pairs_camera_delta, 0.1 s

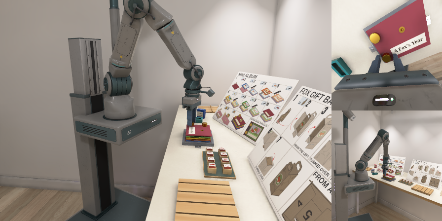R 119 51 1008, -1 96 26, -49 23 -84, 35. Base. Camera 370, 0 -97 -26

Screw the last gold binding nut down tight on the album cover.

position x=+0 y=+0 z=+0 rotation rx=-0.3 ry=-26.5 rz=-7.5 | base forward=+0 left=+0 turn_left=+0.0
